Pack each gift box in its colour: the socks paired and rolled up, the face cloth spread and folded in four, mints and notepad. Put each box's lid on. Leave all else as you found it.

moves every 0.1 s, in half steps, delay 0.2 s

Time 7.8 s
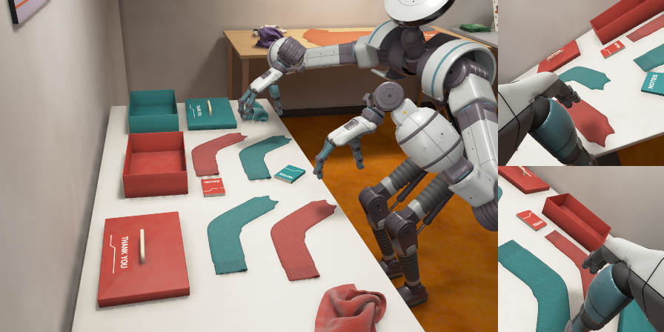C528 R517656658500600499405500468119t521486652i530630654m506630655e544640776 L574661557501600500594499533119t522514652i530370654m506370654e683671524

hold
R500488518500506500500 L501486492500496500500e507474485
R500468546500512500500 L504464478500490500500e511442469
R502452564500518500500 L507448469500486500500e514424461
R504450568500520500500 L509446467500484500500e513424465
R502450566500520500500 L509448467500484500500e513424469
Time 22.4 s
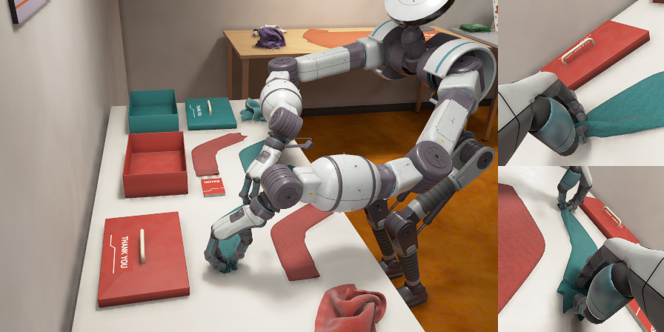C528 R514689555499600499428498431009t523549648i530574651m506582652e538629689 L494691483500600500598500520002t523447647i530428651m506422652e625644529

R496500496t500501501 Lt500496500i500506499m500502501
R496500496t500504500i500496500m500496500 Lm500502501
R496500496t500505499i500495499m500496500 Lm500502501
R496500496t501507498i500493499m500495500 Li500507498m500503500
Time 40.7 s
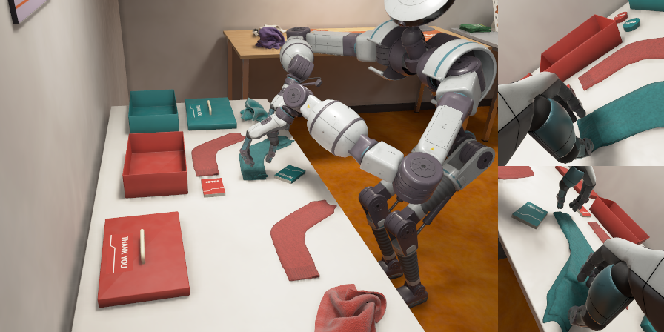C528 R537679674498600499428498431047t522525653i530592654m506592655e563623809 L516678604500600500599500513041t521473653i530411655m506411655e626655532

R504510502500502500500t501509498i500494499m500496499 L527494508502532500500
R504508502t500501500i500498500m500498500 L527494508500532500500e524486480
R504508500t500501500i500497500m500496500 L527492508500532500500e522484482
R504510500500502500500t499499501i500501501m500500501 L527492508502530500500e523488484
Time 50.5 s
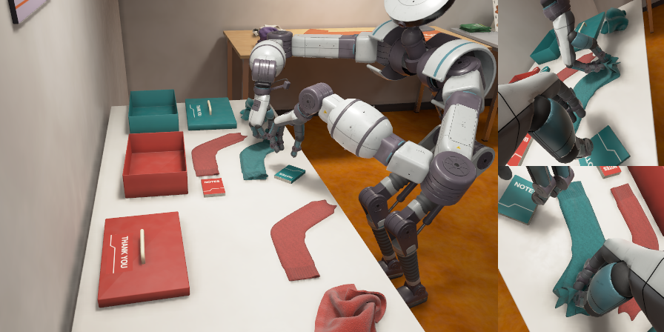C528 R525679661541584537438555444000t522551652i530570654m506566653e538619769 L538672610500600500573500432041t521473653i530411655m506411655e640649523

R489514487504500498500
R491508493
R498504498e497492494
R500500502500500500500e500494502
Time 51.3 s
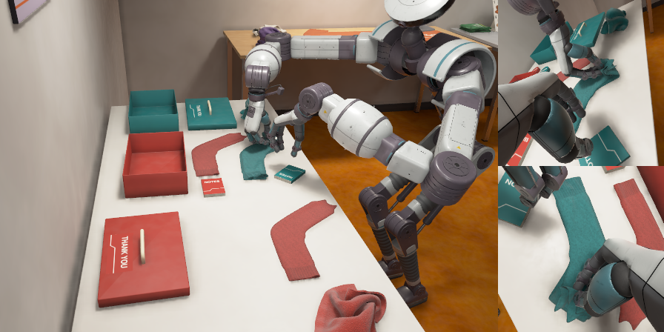C528 R522682659543581539440559446000t522551652i530570654m506566653e536620764 L538672610500600500573500432041t521473653i530411655m506411655e640649523

R498508496
R498510496
R496508496t501508497
Rt501505498i499494498m500500501
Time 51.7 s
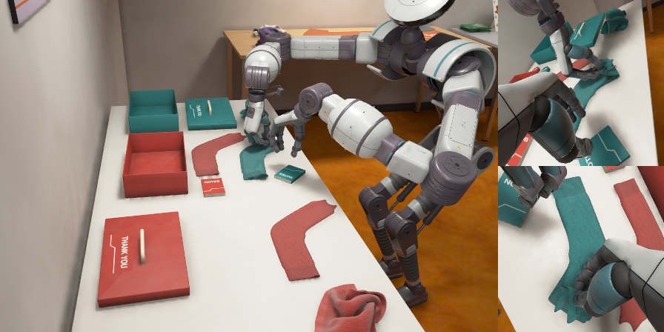C528 R521683658543581539440559446000t522551652i530570654m506566653e536620763 L538672610500600500573500432041t521473653i530411655m506411655e640649523

R498500498t500498500i499499500m500504501
Rt500493502i500503501m500506502
R498496498t500493502i500503501
Rt500492502i500505501m500505501
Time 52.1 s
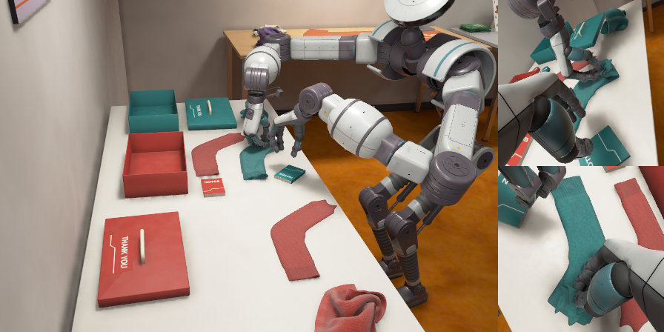C528 R520684658543581539440559446000t521549652i530570654m506568654e536621763 L538672610500600500573500432041t521473653i530411655m506411655e640649523

R498496498t500497500i500502500m500502500
Rt500496500i500504500m500504500
R498496498t500500499i500500499m500501500
R495496494t500497500i500503500m500503500
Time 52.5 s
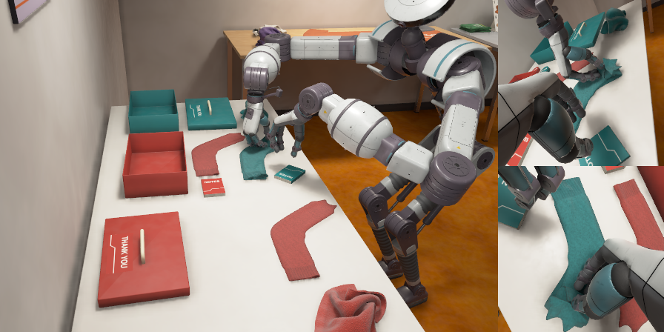C528 R520684657543581539440559446012t521542654i530574655m506574655e536621762 L538672610500600500573500432041t521473653i530411655m506411655e640649523

R491494491t500499500i500501500m500501500
R489494491t500495501i500505501m500505500
R489494491t500498500i500502500m500502500
R489494491t500495500i500505500m500504500
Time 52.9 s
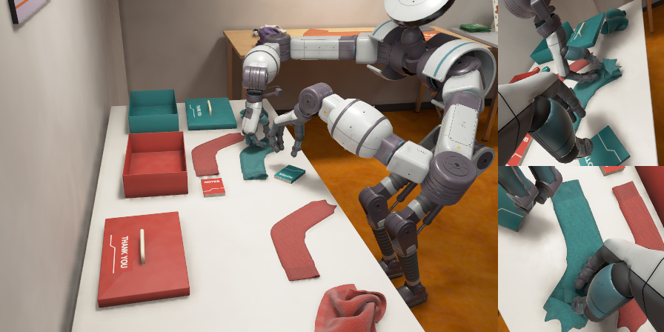C528 R519683656543581539440559446016t521540653i530576654m506576655e535620761 L538672610500600500573500432041t521473653i530411655m506411655e640649523

R489492491t500499500i500501500m500500499
R493488493493500507500t500497500i500503500m500503500
R496482496485500515500t500499500i500501500m500501500
R498478500484500518500t500496500i500504500m500505500
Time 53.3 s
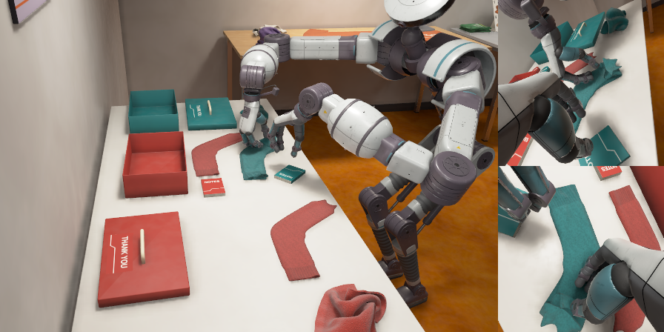C528 R517681654543581539440559446024t521536653i530580655m506580654e534620759 L538672610500600500573500432041t521473653i530411655m506411655e640649523

R500478498484500518500t500499500i500501500m500501500
R498480496484500518500t500496500i500504500m500504500e511490535
R498482496484500518500t500494500i500506500m500506500
R498488498t500493500i500507500m500507500
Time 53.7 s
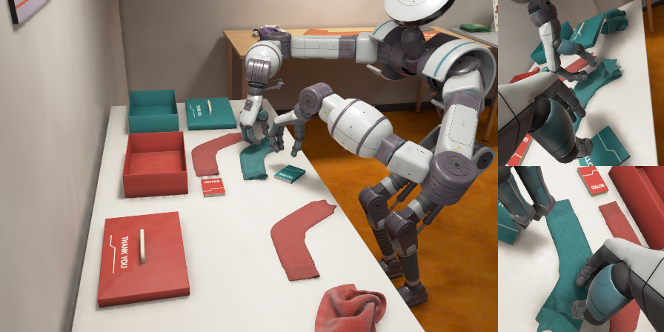C528 R516677653533590530433545440030t521533653i530583655m506583654e536619765 L538672610500600500573500432041t521473653i530411655m506411655e640649523

R500496500496500502500
hold
R500502500500500500500
R502502502
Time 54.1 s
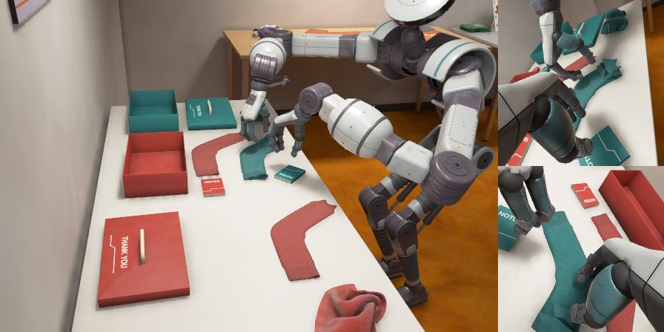C528 R515674652526594523430534437043t521527653i530590655m506590654e538618770 L538672610500600500573500432041t521473653i530411655m506411655e640649522

R507508507t501497500i500503500m500503500
R513516513t500499500i500501500m500501500
R518520516t500496500i500503500m500504500
R518518516t500499500i500501500m500501500
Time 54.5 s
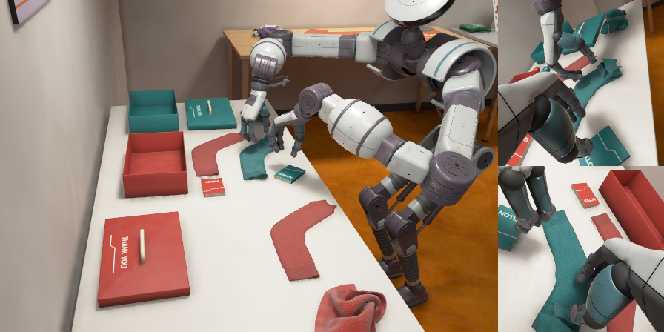C528 R515675653525594523430534437045t521526653i530591655m506591654e538618771 L538672610500600500573500432041t521473653i530411655m506411655e640649523

R515518515t500496500i500504500m500504500
R515518515t500493500i500506500m500506500
R513516513
R511514509
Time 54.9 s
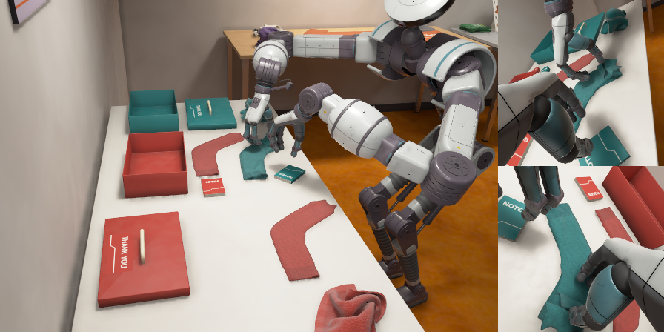C528 R519679656525594523430534437050t521523653i530594655m506594654e540620774 L538672610500600500573500432041t521473653i530411655m506411655e640649523

R509512507
R509512507
R513508511
R515502515
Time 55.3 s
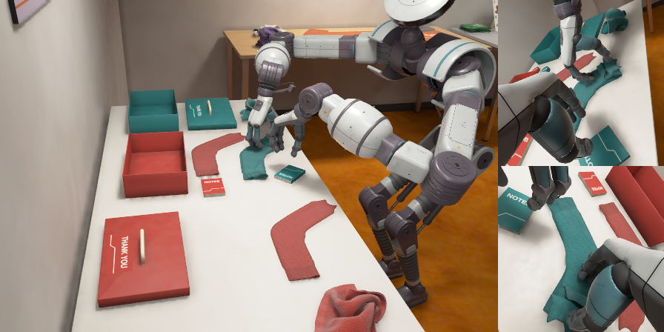C528 R522683659525594523430534437062t521517653i530599655m505599654e541622777 L538672610500600500573500432041t521473653i530411655m506411655e640649523

R518500516
R518500516e507492515
R517500514
R517498514
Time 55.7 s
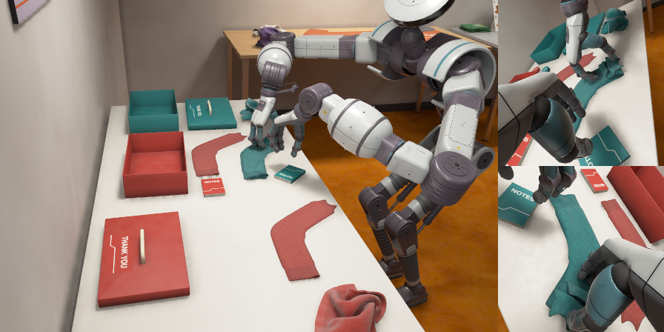C528 R525684661525594523430534437062t521517653i530599655m505599654e543623780 L538672610500600500573500432041t521473653i530411655m506411655e640649523

R518502516
R518500516
R518500516
R518500516
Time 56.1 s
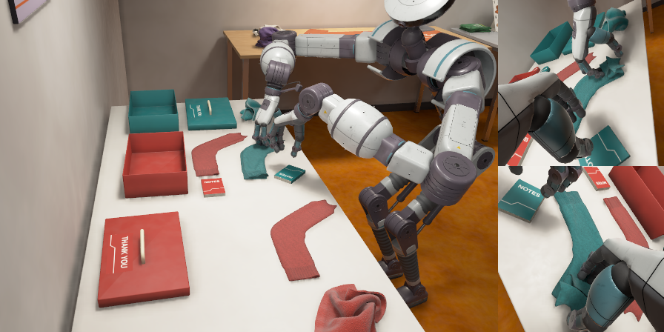C528 R529684665525594523430534437062t521517653i530599655m505599654e545622784 L538672610500600500573500432041t521473653i530411655m506411655e640649522

R517500514
R517500514
R518500516
R515500515
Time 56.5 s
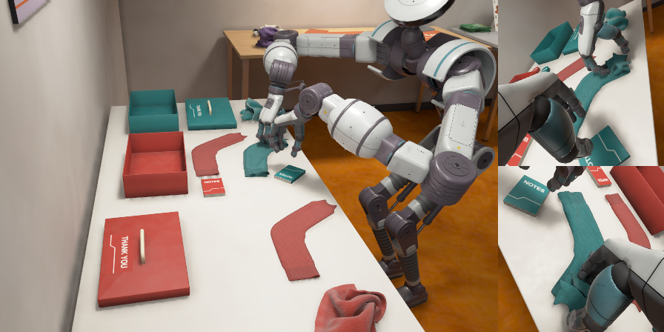C528 R532684668525594523430534437062t521517653i530599655m505599654e547622787 L538672610500600500573500432041t521473653i530411655m506411655e640649523

R509500509
hold
R500500500
hold
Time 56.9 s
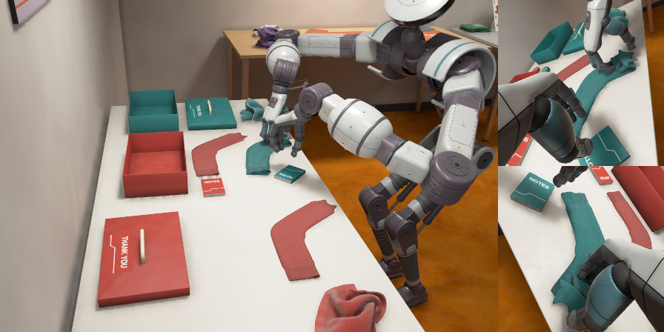C528 R536684671525594523430534437062t521517653i530599655m505599654e549622790 L538672610500600500573500432041t521473653i530411655m506411655e640649523

hold
hold
L481506514i500501500m500501500
L460514528502502500500
L451518535502504500500t500496500i500503500m500502500
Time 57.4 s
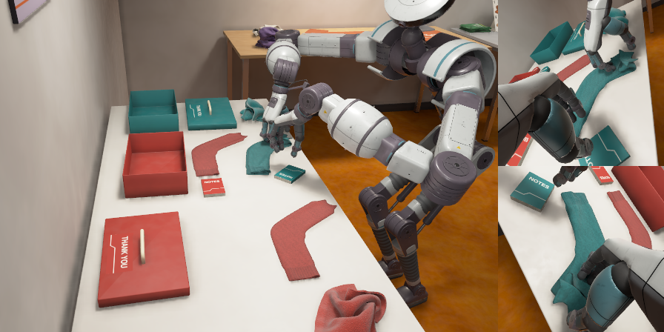C528 R536684671525594523430534437062t521517653i530599655m505599654e549622790 L538672610500600500573500432041t521473653i530411655m506411655e640649523

L451518535500504502500t500499500i500501500e454508526
L453516534500504502500t500498500i500502500
L455514532500504502500i500501500m500501500
L453514532500504502500
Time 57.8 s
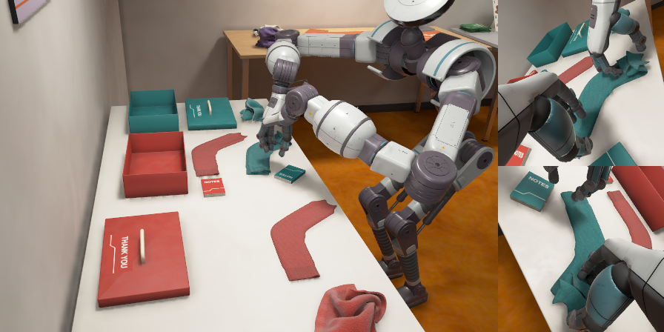C528 R535684671525594523430534437062t521517653i530599655m505599654e549622790 L527676618500600501571500430037t521471653i530413655m506413655e630651528

L453516534m500501500
L453516534500502502500t500498500i500502500
L457516532500504502500t500499500i501500500
L474522518i500499500
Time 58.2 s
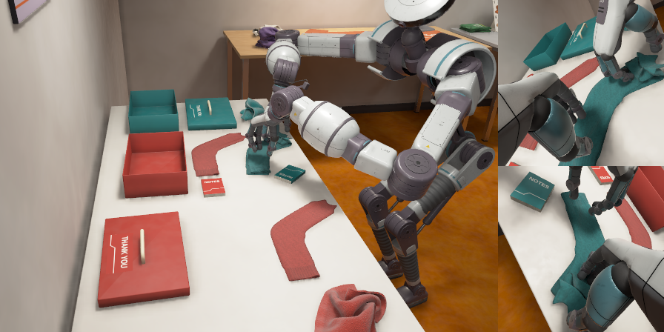C528 R536684671525594523430534437062t521517653i530599655m505599654e549622790 L517679625500600501569501428036t521470653i530414655m506414655e620654535

L492528505i500499500
L500530498
L500528498
L500518500
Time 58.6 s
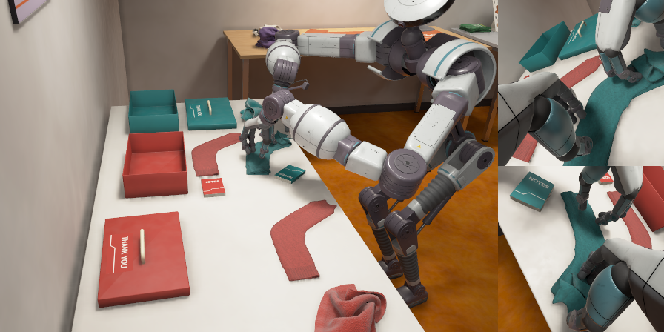C528 R536684671525594523430534437062t521517653i530599655m505599654e549622790 L512685628499600501568501427035t522469653i530414655m506414655e616657540

hold
hold
hold
L500506500
L500510500
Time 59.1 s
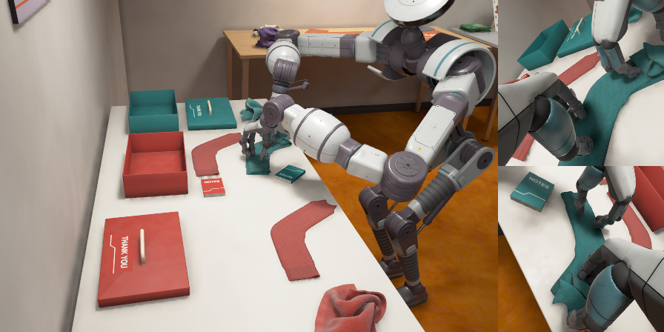C528 R536684671525594523430534437062t521517653i530599655m505599654e549622790 L512687628499600501568501427035t522469653i530414655m506414655e616658540

hold
hold
hold
hold
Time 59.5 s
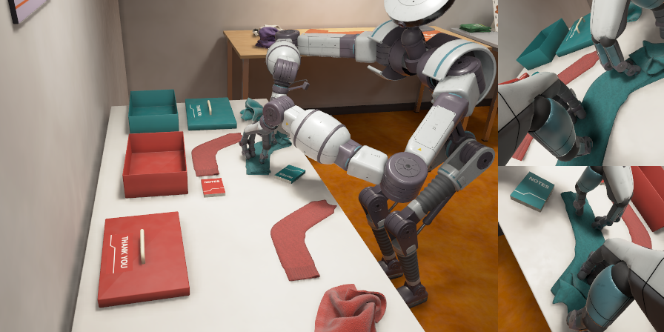C528 R536684671525594523430534437062t521517653i530599655m505599654e549622790 L512689628499600501568501427035t522469653i530414655m506414655e617659541

L500502500
L500504500
hold
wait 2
L500504500
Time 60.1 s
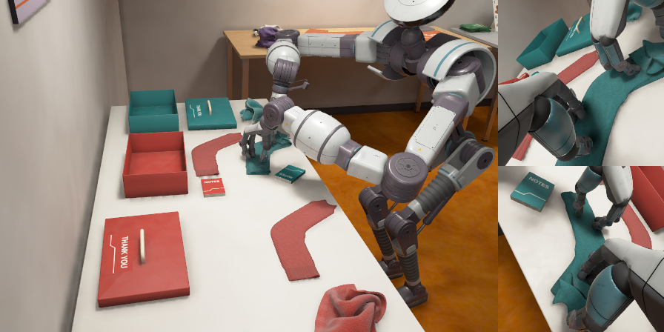C528 R536684671525594523430534437062t521517653i530599655m505599654e549622790 L512689628499600501568501427035t522469653i530414655m506414655e617659541

Lt500501500
L500504500
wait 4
R507500505 Lt500501501
R513500513
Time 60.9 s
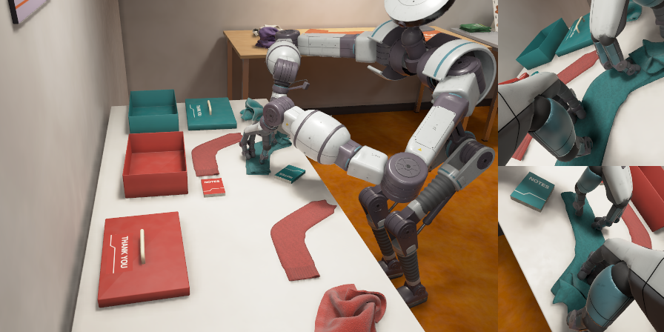C528 R536684671525594523430534437062t521517653i530599655m505599654e549622790 L512689628499600501568501427035t521470653i530414655m506414655e617659541

R518500516e509490515
R518500516e509490513
R515500515 Lt499501500
R518502516
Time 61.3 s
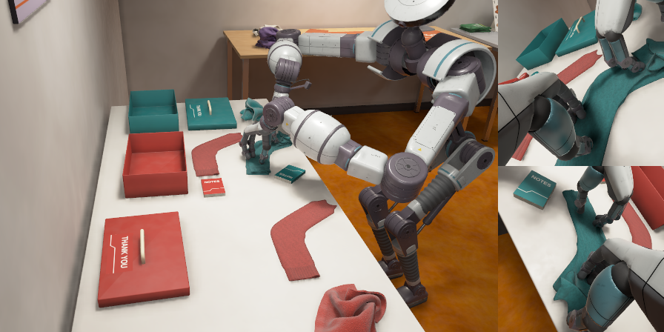C528 R538684673525594523430534437063t521517653i530599655m506600654e550621793 L512689629499600501568501427035t521470654i530414655m506414655e617659541

R518502516m500498500
R518502516 Li500501500
R518502516
R515500515
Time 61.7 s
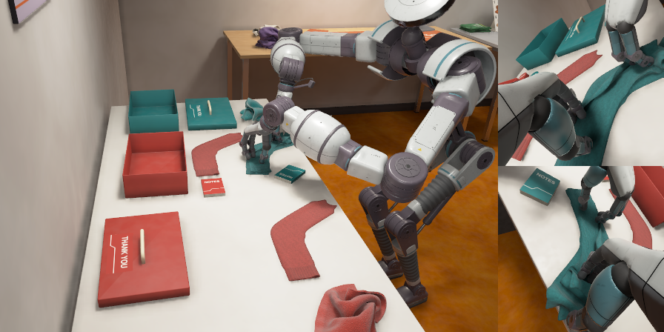C528 R542683677525594523430534437063t521517653i530599655m506601655e552621796 L512689629499600501568501427035t521469653i530414655m506414655e617659541

R515500515 Lt500501500
R517500514
R517500514
R515502515
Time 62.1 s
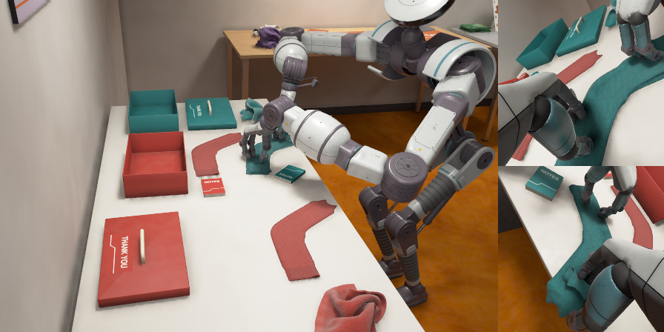C528 R545684680525594523430534437063t521516653i530599655m506599655e555621800 L512689629499600501568501427035t521469653i530415655m506414655e617659541

R509502509 Li499500500
hold
hold
Li500499500
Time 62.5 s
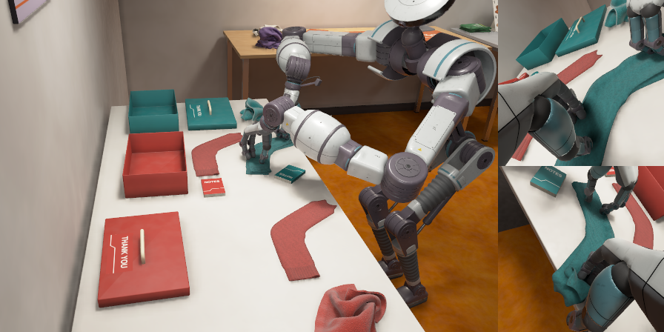C528 R549684683525594523430534437063t521516653i530599655m506599655e557621803 L512689629499600501568501427035t521469653i530415655m506414655e617659541

hold
Lt500502500
Li501499500
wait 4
R504500504
R511500509
R513500513
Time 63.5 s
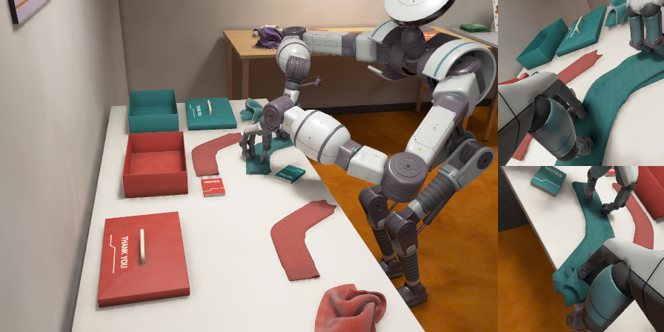C528 R549684683525594523430534437063t521516653i530599655m506599655e557621802 L512689629499600501568501427036t521470653i530414655m506414655e617659541

R513500511 Li500500499
R511502511
R511502511 Li499500500
R511500511 Lt500500501i500498501
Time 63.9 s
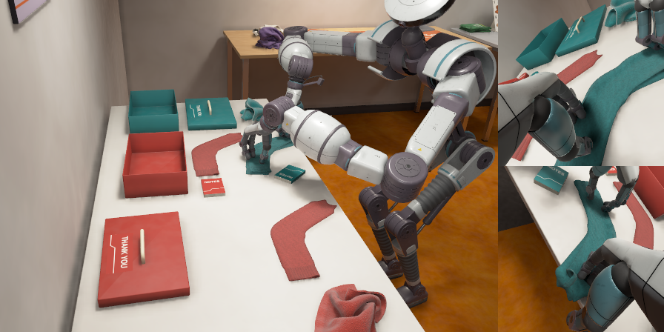C528 R551684685525594523430534437063t521516653i530599655m506599655e559621805 L512689629499600501568501427035t521470653i530414654m506414655e617659541

R511500511 Lt500496499i500501500m500502499
R511500511 Lt500492498i500504499m500503499
R511500509 Lm500503499
R507500505 Lt500497500i500502500
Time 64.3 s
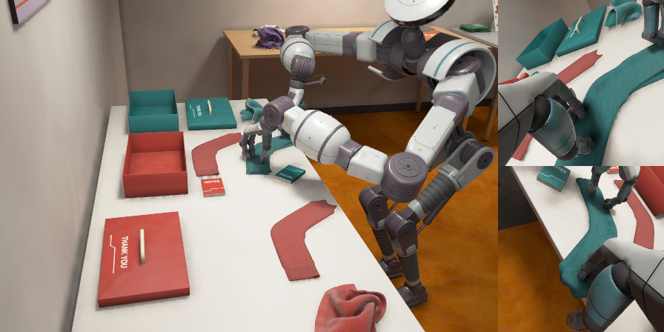C528 R554684688525594523430534437063t521516653i530599655m506599655e561621807 L512689628499600501568501427033t522468653i530414654m506415654e617659541

hold
Lt500502501i500499501
Lm500500501
Ri499500500
hold
Lt500502501m500501500
hold
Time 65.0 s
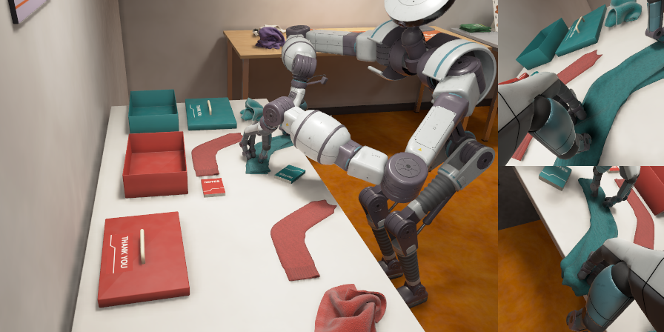C528 R555684689525594523430534437063t521516653i529600655m506599655e562621808 L512689629499600501568501427027t521464652i530416654m506417654e617659541

hold
Ri500499499
Lm500501500
Ri501499500
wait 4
R500496500 L500488500
R500492500 L500474500e495482494
R500492500 L500464500
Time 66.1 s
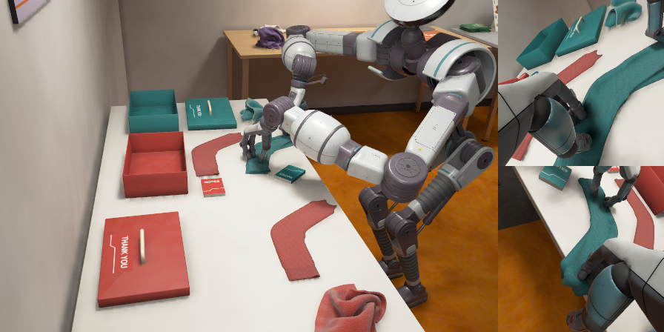C528 R555684689525594523430534437063t521516653i530599655m506599655e562620808 L512689628499600501568501427027t521464653i530416654m506419654e617659541

R500492500 L504464498
L523472484500502500500t500502500m500499500
R500498500 L543478468500504500500m500498500
L557482463t500505500i500497500m500495500
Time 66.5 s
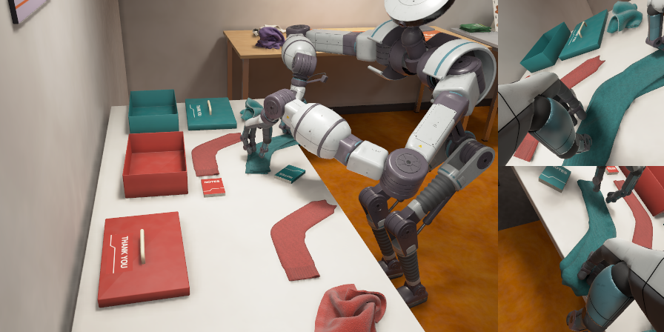C528 R555682689525594523430534437062t521516653i530599655m506599655e562620808 L513682628499600501568501427028t521465653i530416654m506419654e616655540

L557482463500504500500t500502500i500499500m500498500
L557482463500504498500t500504500i500497500m500496500
L555482463500504498500t500502500i500499500m500499500
L555482461500504498500t500503500i500498500m500497500
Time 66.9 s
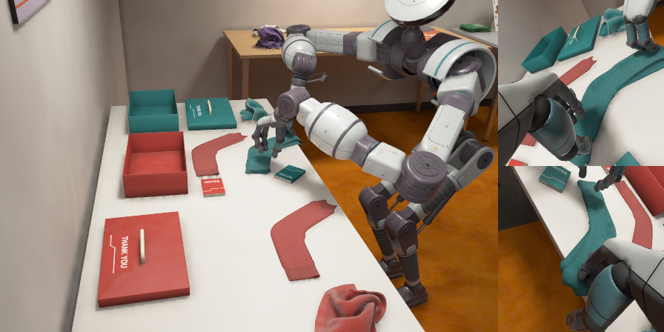C528 R555682689525594523430534437062t521516653i530599655m506599655e562620809 L525678620498600501566502425034t521469653i530414654m506415654e625654532

L555482461500504498500m500499500e551478465
Re498492498 L555482463500504498500t500502500i500498500m500498500
L553484465i500499500
L532490477500502498500
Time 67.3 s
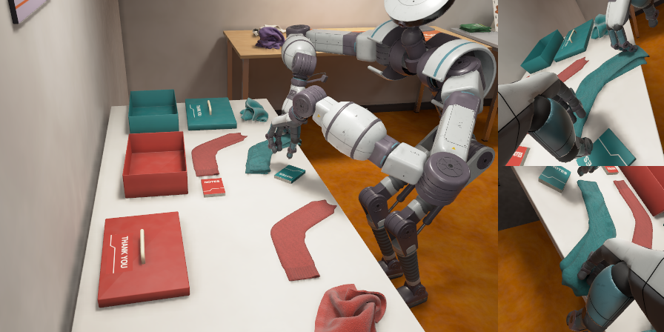C528 R555682689525594523430534437062t521516653i530599655m506599655e562620809 L537674612499600501564501423039t521472653i530412654m506412654e637650524

L509496493
hold
hold
L500500500
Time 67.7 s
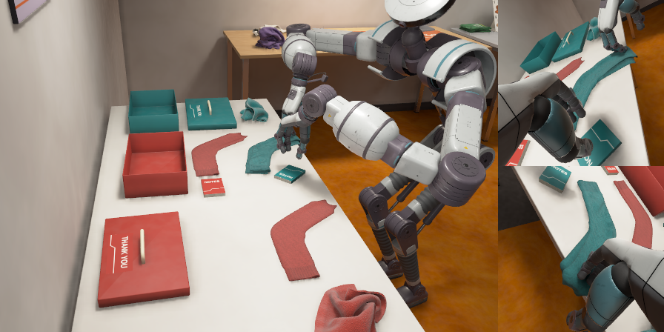C528 R555682689525594523430534437062t521516653i530599655m506599655e562619809 L543672608499600501563501422041t521472653i530412655m506411654e644648520

R502500500
hold
R500502500e502496500 L500502500e500492502
Re502490500 Le504488502
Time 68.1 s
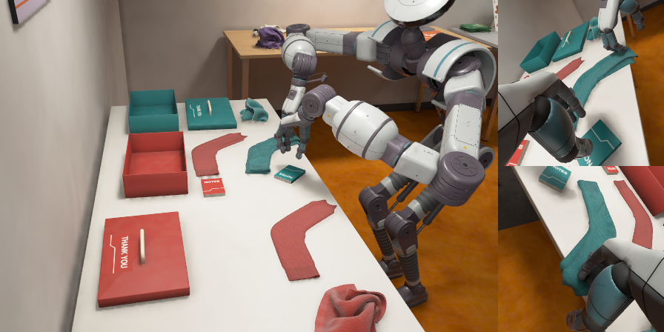C528 R555682689525594523430534437062t521516653i530599655m506599655e562619808 L543672608500600501563501422041t521472653i530412655m506411654e644648520

Re504486500 Le506484501
Re504486500 L500504500e506486503
R500502502e504482500 Le507482505
Re504478500 Le509478505
